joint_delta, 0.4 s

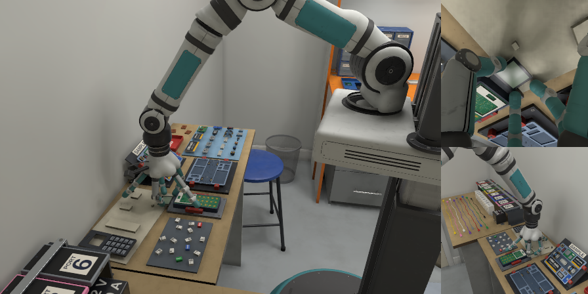R joints -23 54 93 1 35 105, 567 220 22, -4 -1 -100, 13 -99 0, 44, tips 0 -30 146, 113 -37 129, 18 24 147, -17 24 147, -111 -36 131. Torso joints 749. Base. Camera 86 924 637, 35 -81 -47, -92 -40 0

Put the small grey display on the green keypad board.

R500500500501499499475t500508501i500501500m496493500r503493500l498500498 B500500500
